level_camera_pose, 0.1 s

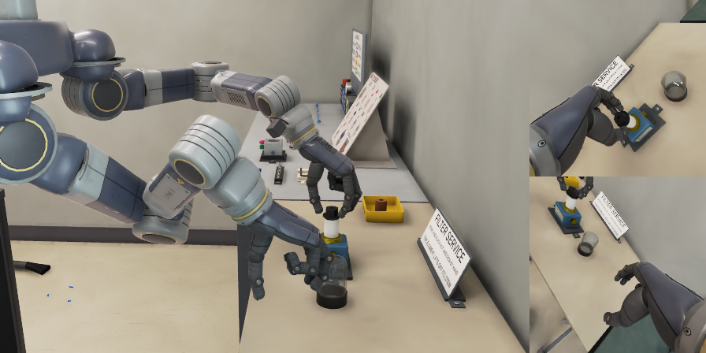R 28 367 707, 1 100 1, 92 -1 39, 66, tips 15 6 124, 24 87 125, 6 88 125, -10 40 66, -22 39 60. L 126 368 1020, 0 100 0, -95 0 31, 31, tips 15 -24 124, 24 -69 126, 6 -70 125, -10 -41 65, -21 -39 59. Base. Camera 491, 0 28 96, 100 1 0
R507592427501600501592499539066t500500500i500500500m500500500r500500500l500500500 L532592505500600500405500531031t500500500i500500500m500500500r500500500l500500500 B500500500

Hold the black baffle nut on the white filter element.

Rl500499499 L532592505499600500400499491031r500500501
